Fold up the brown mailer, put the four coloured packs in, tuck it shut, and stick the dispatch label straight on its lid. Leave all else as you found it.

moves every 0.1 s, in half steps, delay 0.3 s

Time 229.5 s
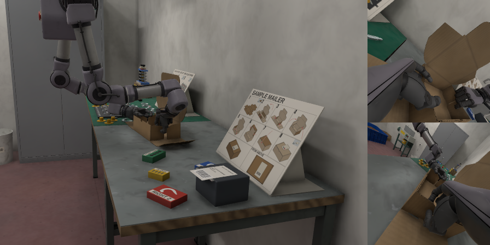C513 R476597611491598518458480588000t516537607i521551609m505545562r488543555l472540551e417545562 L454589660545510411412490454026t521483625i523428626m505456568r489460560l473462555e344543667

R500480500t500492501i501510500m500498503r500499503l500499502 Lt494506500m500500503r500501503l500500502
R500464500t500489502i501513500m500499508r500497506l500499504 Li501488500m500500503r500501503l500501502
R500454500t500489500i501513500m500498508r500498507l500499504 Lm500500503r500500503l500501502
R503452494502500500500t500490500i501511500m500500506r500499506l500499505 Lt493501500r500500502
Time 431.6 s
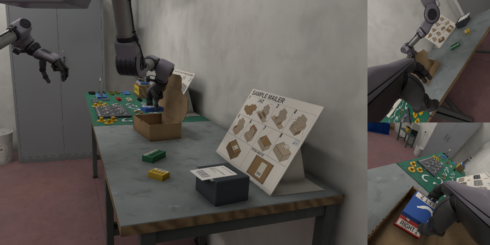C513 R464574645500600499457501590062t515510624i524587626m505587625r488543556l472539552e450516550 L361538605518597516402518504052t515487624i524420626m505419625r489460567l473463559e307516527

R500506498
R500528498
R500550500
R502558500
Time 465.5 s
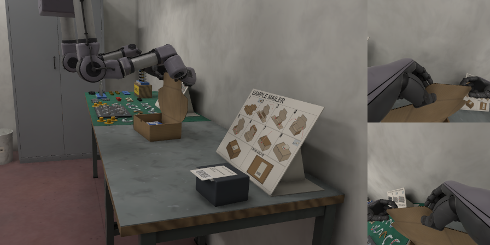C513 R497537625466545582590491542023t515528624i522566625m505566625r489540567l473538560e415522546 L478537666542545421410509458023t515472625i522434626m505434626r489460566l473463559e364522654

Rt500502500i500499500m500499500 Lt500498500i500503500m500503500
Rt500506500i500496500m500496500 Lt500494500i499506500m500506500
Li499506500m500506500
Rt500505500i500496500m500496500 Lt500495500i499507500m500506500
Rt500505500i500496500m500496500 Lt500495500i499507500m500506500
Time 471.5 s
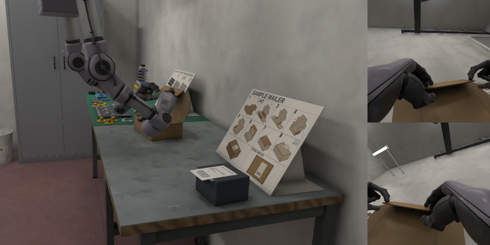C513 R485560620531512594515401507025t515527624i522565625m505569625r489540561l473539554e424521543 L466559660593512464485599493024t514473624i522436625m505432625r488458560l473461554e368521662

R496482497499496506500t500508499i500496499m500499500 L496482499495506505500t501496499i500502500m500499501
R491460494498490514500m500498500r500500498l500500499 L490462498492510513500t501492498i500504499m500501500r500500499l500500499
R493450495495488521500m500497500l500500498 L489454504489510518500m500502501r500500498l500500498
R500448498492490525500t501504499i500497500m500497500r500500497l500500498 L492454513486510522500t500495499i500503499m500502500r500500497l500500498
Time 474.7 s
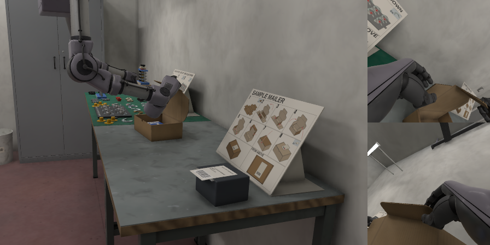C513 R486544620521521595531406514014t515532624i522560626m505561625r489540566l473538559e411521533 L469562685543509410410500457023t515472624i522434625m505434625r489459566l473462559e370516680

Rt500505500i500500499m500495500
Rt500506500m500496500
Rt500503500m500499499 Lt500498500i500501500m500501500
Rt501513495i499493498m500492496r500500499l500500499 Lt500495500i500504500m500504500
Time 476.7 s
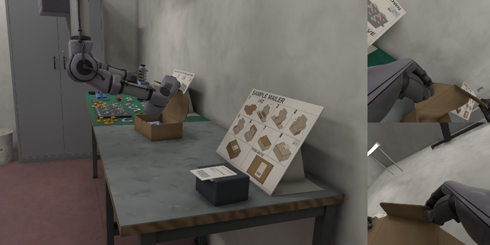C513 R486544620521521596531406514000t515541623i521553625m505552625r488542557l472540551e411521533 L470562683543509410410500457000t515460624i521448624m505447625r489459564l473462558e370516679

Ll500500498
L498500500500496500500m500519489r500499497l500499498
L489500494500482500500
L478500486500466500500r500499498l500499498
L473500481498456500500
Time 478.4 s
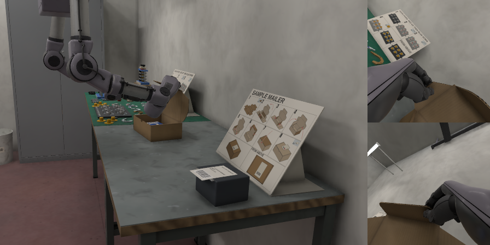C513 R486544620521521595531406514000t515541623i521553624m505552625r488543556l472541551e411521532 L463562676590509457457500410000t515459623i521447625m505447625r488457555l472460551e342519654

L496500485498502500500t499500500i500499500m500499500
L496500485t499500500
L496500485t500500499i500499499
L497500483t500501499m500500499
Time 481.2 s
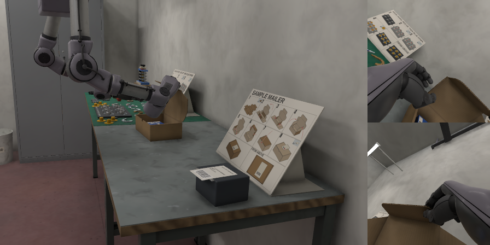C513 R486544620521521595531406514000t515541623i521553625m505552625r488543556l472541551e411521532 L449560672585510448447506416023t514472624i522434625m505434626r489460566l473462559e331515657

L526466512553506474500
L529470507553508474500
L530472501553508472500
L534474493553508472500
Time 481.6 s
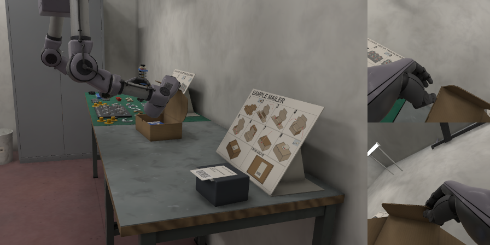C513 R486544620521521595531406514000t516541623i521553624m505552625r488543556l472541551e411521532 L452551678584515447448552432023t514472624i522434625m505434626r489460566l473462559e335516666

L535478485553508474500
L535486469548508477500
L534494455540506480500
L529498448522504487500
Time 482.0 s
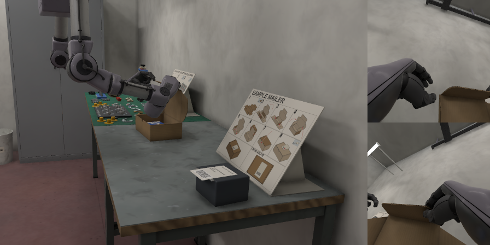C513 R486544620521521595531406514000t516541623i521553624m505552625r488543556l472541551e411521532 L459545678584520450459583463023t514472624i522434625m505434626r489460566l473462559e344517671

L522500451
L520500453502500500500
R500502500 L517500458
L510500473
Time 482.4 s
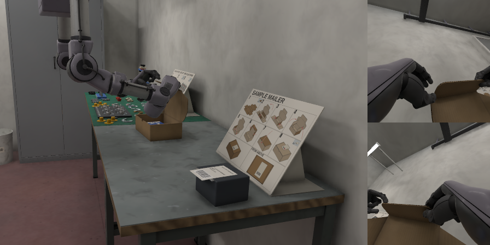C513 R486544620521521595530406514000t516541623i521553624m505552625r488543556l472541551e411521533 L466544668585521452469594486023t514472624i522434625m505434626r489460566l473462559e353519668

hold
hold
hold
Rt504526488i499486494m500484491 Lm500502500
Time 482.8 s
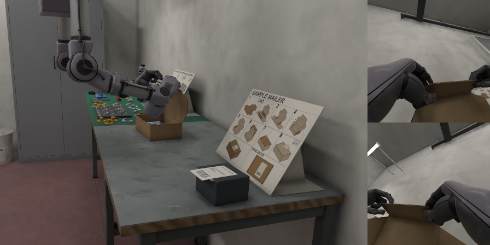C513 R486544620521521595530406514000t516541623i521553624m505552625r488543556l472541551e411521533 L470544661585522452469594486023t514472624i522434625m505434626r489460566l473462559e355521661

Rt501509497i500495498m500494497 Lt501496501i500504501m500506500
Rt500499500i500501500m500501500
Lt500496500i500505500m500506500
Ri500501500 Lt500494500i499506500m500506500
Rt500500499m500500499 Lt500494500i499507500m500506500
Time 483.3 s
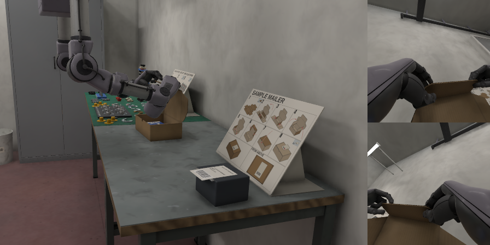C513 R486544620521521595530406514000t515540624i521553625m505552625r488543556l472541551e411521533 L469544661585522452468594486021t515471624i522434625m505436626r489460566l473462559e355521661

Rt500498500i500503500m500502500 Lt500495500i499507500m500506500
Rt500493500i501507500m500509500r500499503l500499502 Lt500494499i499508499m500506499
Rt500490501i501511500m500513500r500499505l501498505 Li500504499m500502499
Rm500510500r500499505l501498506 Lt502484494i499508497m500507496r500499498l500500499
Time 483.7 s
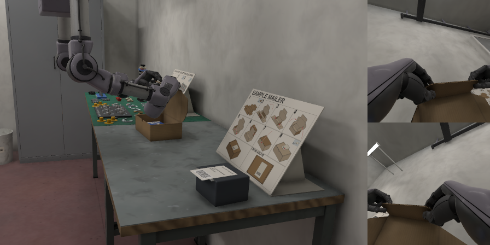C513 R486544620521521595531406514001t515538624i521555625m505554625r488543556l472541551e411521532 L469544661585522452468594486007t515465625i521442626m505444626r489460566l473462559e355521661

Ri500504500m500504500r500499505l500499505 Lt504471486i499514493m500513492r500500497l500500497
Rr500499505l500499503 Lt505464480i499518490m500517489r500500497
Rr500499504 Lt505466481r500500497l500500498
Rl500500501 Lt505466481i498520490m500518489r500500497l500500498
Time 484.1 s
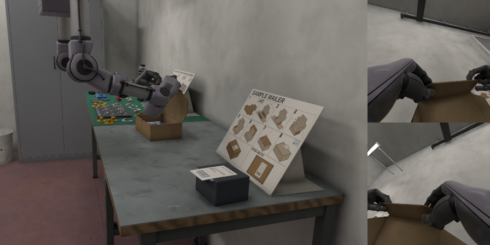C513 R486544620521521595531406514021t515529624i522565625m505566625r488542560l473538556e411521533 L469544661585522452468594486000t515461624i521447626m505447625r489460565l473462559e355521661

Rl500500501 Lr500500497l500500498
Lr500500497l500500498
hold
R501500496 Lr500499498l500499498
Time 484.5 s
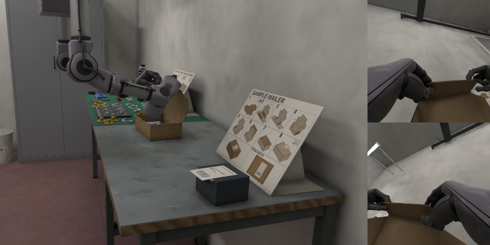C513 R486544620521521595531406514023t515528624i522566625m505567625r489540566l473538559e411521533 L469544661585522452468594486000t515459623i521447625m505448625r489460561l473462556e355521661

R510500475
R520500453
R528500440499498506500 Lr500499499l500499498
R531502436500496514500
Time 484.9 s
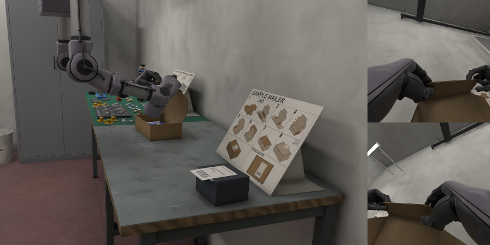C513 R486544620521521595531406514023t515528624i522566625m505566625r489540566l473538560e411521532 L469544661585522452468594486000t515459623i521447625m505448625r488460558l473462554e355521661

R532510440501492529500
R536516443501490545500 Lr500499499l500499499
R536520453500488553500
R535524461499486555500
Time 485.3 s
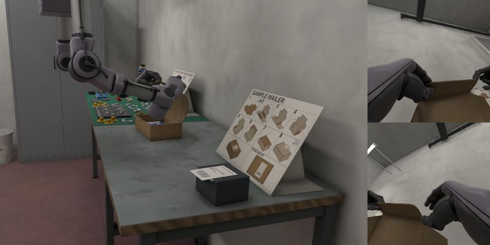C513 R491544608518523596535408515023t515528624i522566625m505566625r489540566l473538560e416519523 L469544661585522452468594486000t515459623i521447625m505448625r488458557l472461551e355521661

R533528469499486557500
R533528473499486555500
R531530481499488555500
R531530487499488555500
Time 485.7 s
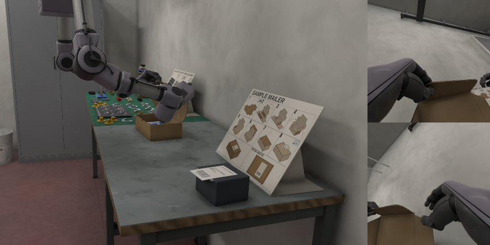C513 R498549598499526597565426520023t515528624i522566625m505566625r489540566l473538560e423516517 L469544661585522452468594486000t515459623i521447625m505448625r488457556l472460550e355521661

R528532492499486555500
R526530500499486555500
R526530516499486555500
R520528529498488550500
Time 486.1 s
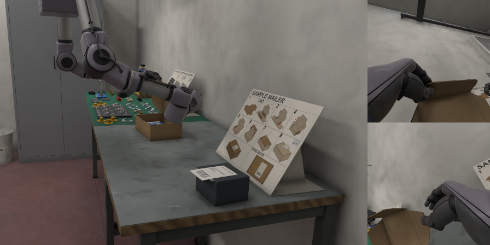C513 R505555593479522595587459529023t515528624i522566625m505566625r489540566l473538560e430514518 L469544661585522452468594486000t515459623i521447625m505448625r488457556l472460550e355521661

R510518524499492532500
hold
hold
R500500498
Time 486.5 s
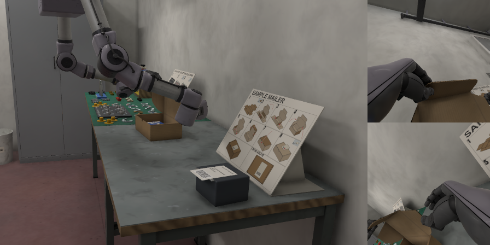C513 R509561596463510592592495538023t515528624i522566625m505566625r489540566l473538560e440514526 L469544661585522452469594486000t515459623i521447625m505448625r488457556l472460550e355521661

R500500502
R493500515
R485500530
R482500538
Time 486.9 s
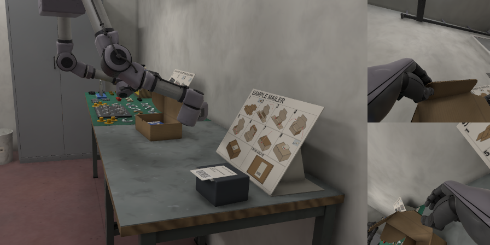C513 R509562597461509592592500539023t515528624i522566625m505566625r489540566l473538560e441514528 L469544661585522452468594486000t515459623i521447625m505448625r488457556l472460550e355521661

R484500538
R482500538
R482500534
R488500522
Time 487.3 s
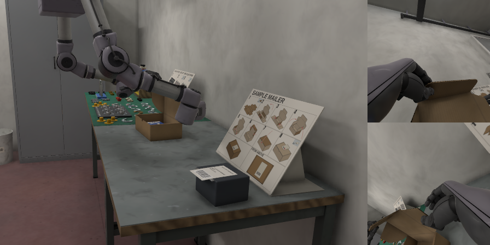C513 R507562602461509592592500539023t515528624i522566625m505566625r489540566l473538560e438516530 L469544661585522452468594486000t515459623i521447625m505448625r488457556l472460550e355521661

hold
hold
hold
Rt500502500m500498500
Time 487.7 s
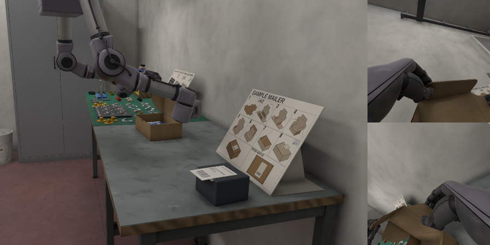C513 R503562609461509592592500539023t515528624i522566625m505566625r489540566l473538560e435517533 L469544661585522452468594486000t515459623i521447625m505448625r488457556l472460550e355521661

Rt500505500i500497500m500495500
Rm500495500
Rt500505500i500497500m500495500
Rt500504500i500497500m500495500
Rt500504500i500496500m500495500
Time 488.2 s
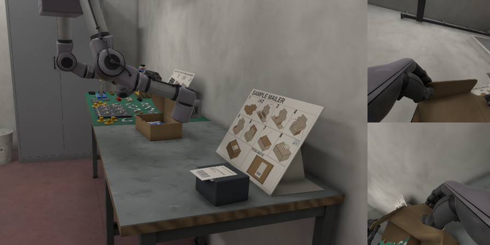C513 R504562609461509592592500539018t515531624i522564625m505563625r489540566l473538560e435517533 L469544661585522452468594486000t515459623i521447625m505448625r488457556l472460550e355521661

Rt500505500m500495500
Rt500505500i500496500m500495500
Rt500505500i500496501m500495500
Rm500499500
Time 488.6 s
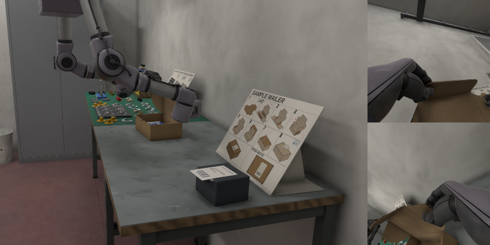C513 R504562609461509592592500539009t515535624i522561625m505558625r489540566l473538560e435517533 L469544661585522452468594486000t515459623i521447625m505448625r488457556l472460550e355521661

Rt500500499i499495500m500500499
Rt500508497i500496498m500495497
Rt502523491i499489495m500487494r500500498l500500498
Rt505535482i499484492m500482490r500500497
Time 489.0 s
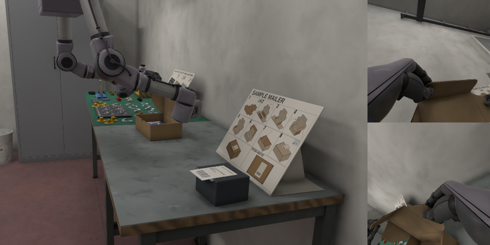C513 R504562609461509592592500539001t515539625i521556626m505555626r489540566l473538560e435517533 L469544661585522452468594486000t515459623i521447625m505448625r488457556l472460550e355521661

Rt506538479i499482492m500480489r500500497l500500497
Ri499482491m500480488r500500497
Rr500500497l500500498
Rr500500497l500500498
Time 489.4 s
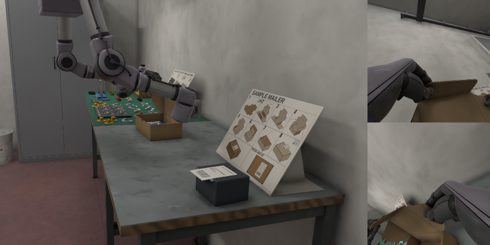C513 R504562609461509592592500539000t515542624i521554625m505554626r489540563l473538558e435517533 L469544661585522452468594486000t515459623i521447625m505448625r488457556l472460550e355521661

Rr500501497l500500498
R498502498500502500500
R488502496500518500500r500501498l500501498
R477500492500534502500
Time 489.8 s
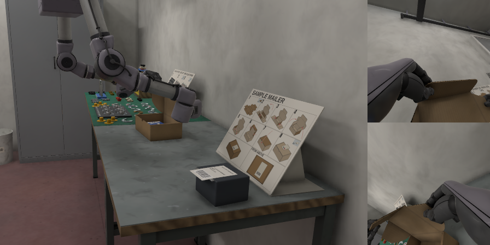C513 R504562609461509592592500539000t514542624i521553625m505554626r489540560l473538555e435517533 L469544661585522452468594486000t515459623i521447625m505448625r488457556l472460550e355521661

R467500493500542502500r500501498l500501498
R466500497500544500500 Lt506467481i498521489
R467500501502546500500
R467500503502546500500r500501499l500501499
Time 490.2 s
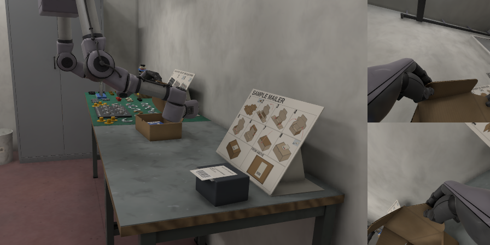C513 R501562608477509597597500524000t514542624i521554625m505554626r488542557l473539553e426519530 L469544661585522452468594486000t515459623i521447625m505448625r488457556l472460550e355521661

R466500509502546500500
R470500511502540500500
R480500509502526500500
hold
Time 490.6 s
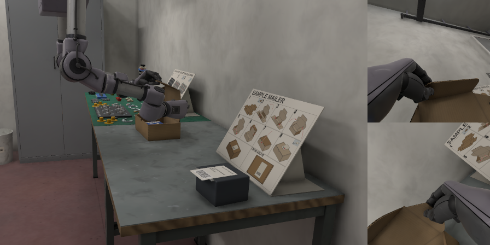C513 R497562607506509599600500494000t514543624i521554625m505554626r488543556l472539552e407520528 L469544661585522452468594487000t515459623i521447625m505448625r488457556l472460550e355521661

hold
hold
R493500507t505528486i499486494m500484491
R489500508t502510496i500495498m500494497
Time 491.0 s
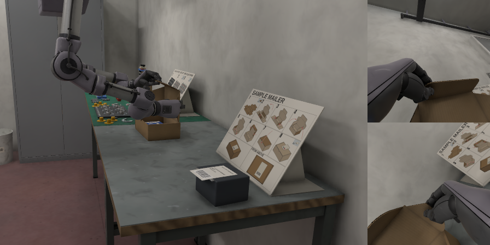C513 R494562608526509596597500474000t514543624i521554625m505554626r488543555l472540551e399520530 L469544662585522452468594487000t515459623i521447625m505448625r488457556l472460550e354521661

R485500508t500499500i500501500m500500501
R485500508m500501500
R487498508
R487498508t500500499i500500499m500500499
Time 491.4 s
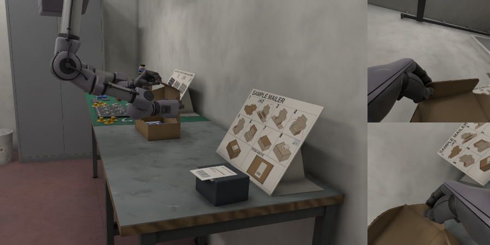C513 R492562608526509596597500474000t515542624i521555625m505555626r488543555l472540551e398520530 L469544662585522452468594487000t515459623i521447625m505448625r488457556l472460550e354521661

R485500508t500498499i500502499m500502499
R482500509500498500500t500492500i501506500m500505499r500499503l500499502
R475498518t500488500i501510500m500509499r500497506l500499504
R467498527t500490501i501512500m500509499r500498507l500499505
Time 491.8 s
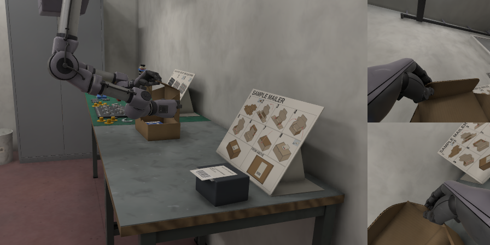C513 R489562609526509596597500474002t514540624i521557625m505557626r488543555l472540551e396519531 L469544661585522452468594487000t515459623i521447625m505448625r488457556l472460550e355521661

R465498539i501509500m500507499r500498506l500499505
R472498548m500502499r500500504l500499504
R483498554i500499500r500500503
R492498551m500497500
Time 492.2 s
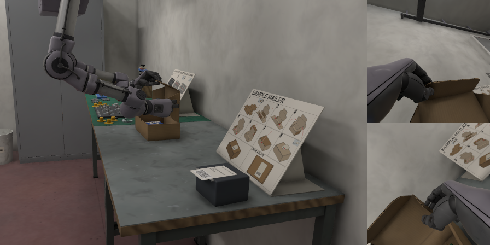C513 R484562613525509596597500475026t514529624i523570625m505570625r489541562l473538556e391519533 L469544661585522452468594487000t515459623i521447625m505448625r488457556l472460550e355521661

R497498534i499494500m500496501l500500501
R500500514i500495500
hold
hold
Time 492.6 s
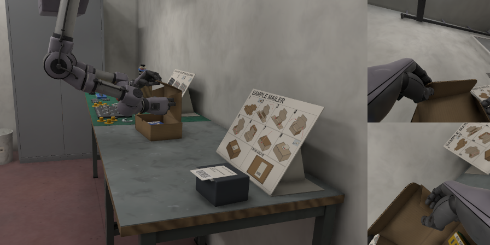C513 R480561624525508596597500475028t514527624i523572625m505569625r489540566l473538559e387519543 L469544661585522452468594486000t515459623i521447625m505448625r488457556l472460550e355521661

R501500492t501497500i500502500m500502500 Lt505474488i499516493m500514492
R501500484t501494500i501506500m500506500 Lt501491497i500506498m500505498
R501500480t500491500i501512500m500509500 Lt499500500i500499500m500499500
R501500482t500492500i501514500m500508500 Lt500500499
